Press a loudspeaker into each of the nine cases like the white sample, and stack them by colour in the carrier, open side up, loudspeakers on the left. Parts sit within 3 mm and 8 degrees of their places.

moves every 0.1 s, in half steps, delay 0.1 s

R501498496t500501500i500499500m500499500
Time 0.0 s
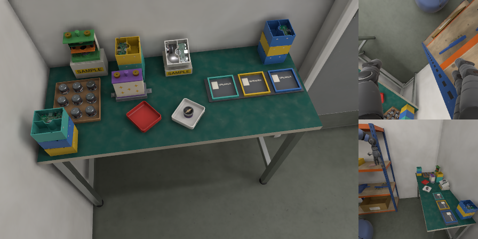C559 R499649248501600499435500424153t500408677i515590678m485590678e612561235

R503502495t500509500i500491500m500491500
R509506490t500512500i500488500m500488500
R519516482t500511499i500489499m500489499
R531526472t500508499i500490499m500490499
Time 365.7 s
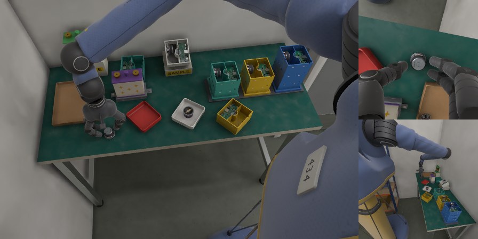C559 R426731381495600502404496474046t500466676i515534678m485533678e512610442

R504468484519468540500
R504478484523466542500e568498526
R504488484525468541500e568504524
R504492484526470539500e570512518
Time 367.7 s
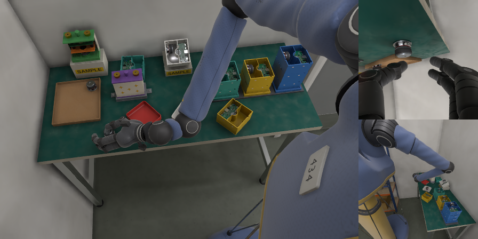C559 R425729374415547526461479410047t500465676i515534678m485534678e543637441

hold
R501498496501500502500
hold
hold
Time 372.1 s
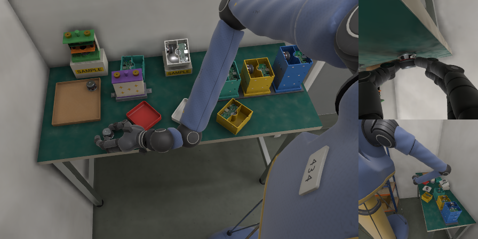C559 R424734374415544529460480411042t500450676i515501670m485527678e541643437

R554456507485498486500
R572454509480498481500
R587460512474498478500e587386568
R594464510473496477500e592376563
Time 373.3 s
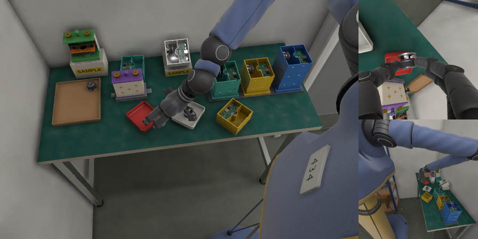C559 R476716381445583495448460425042t500450676i515501670m485527678e588589461

R602484514470498468500
R604486514471498466500
R604490514473498467500
R602492514473500467500
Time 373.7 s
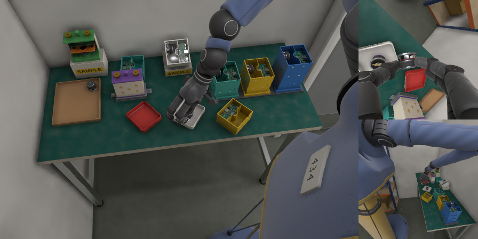C559 R497713384464590476439458432042t500450676i515501670m485527678e604577459

R604496514473500467500
R601496516472500469500
R604500514473498467500
R601502516473498467500e520494494
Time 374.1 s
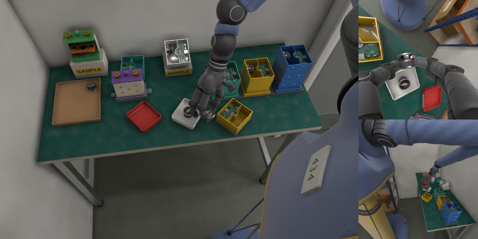C559 R519713387484590459430460440042t500450676i515501670m485527678e613570457

R591508513476498470500
R578514510481500475500
R558520506486500480500
R536522504491498488500
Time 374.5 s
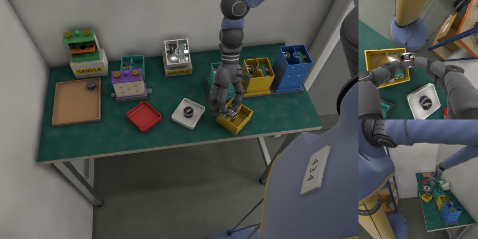C559 R538714390502583445423466446042t500450676i515501670m485527678e617569456

R516518500
R507514497
R502506499500500498500
hold
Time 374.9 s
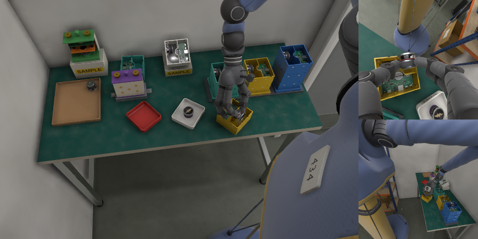C559 R543719391507581441422468447042t500450676i515501670m485527678e614571457

R500498498
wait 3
R500498498
R501502496500500502500
R503510495
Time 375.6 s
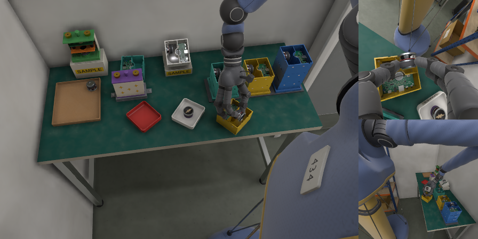C559 R543719391507581441421468447042t500450676i515501670m485527678e613571457

R505516495498500501500
R505518495
R506518493
R506518493
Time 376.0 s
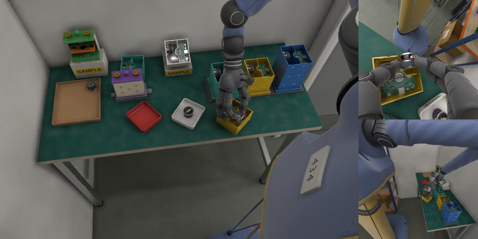C559 R544723390506580440422467447042t500450676i515501670m485527678e612572457

R505518495
R503516497
R500514498
R500512498
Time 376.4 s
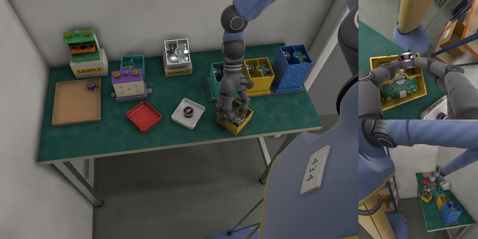C559 R544727390507580440422467448042t500450676i515501670m485527678e610574458

R501508496
hold
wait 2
Rt500487499i500496500
hold
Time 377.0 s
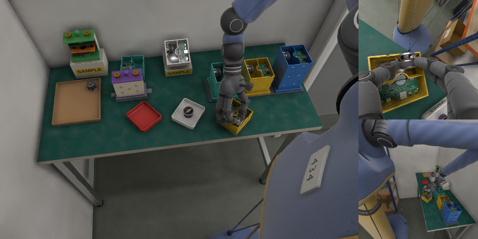C559 R544729389506580440422467447042t500450676i515501670m485527678e608575458

Rt500487499i500495500
Rt500492500i500497501
Rt500498501i500498501
Rt500500502i500500501
